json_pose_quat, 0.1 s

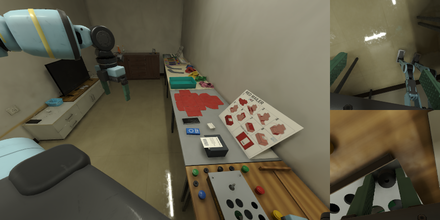R 330 -299 69, 0 0 -100, -97 -24 0, 33. L 419 425 414, 0 0 -100, 0 -100 0, 110. Base. Camera 129 40 647, 72 37 -59, 45 -89 0
{"right": {"position": [0.330, -0.299, 0.069], "rotation": [0.001, -0.788, 0.616, 0.001], "gripper": 0.033}, "left": {"position": [0.419, 0.425, 0.414], "rotation": [0.001, -1.000, 0.000, -0.002], "gripper": 0.110}, "base": [0.000, 0.000, 0.000]}

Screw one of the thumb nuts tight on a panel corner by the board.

{"right": {"rotation": [0.000, -0.913, 0.407, 0.001], "gripper": 0.038}}
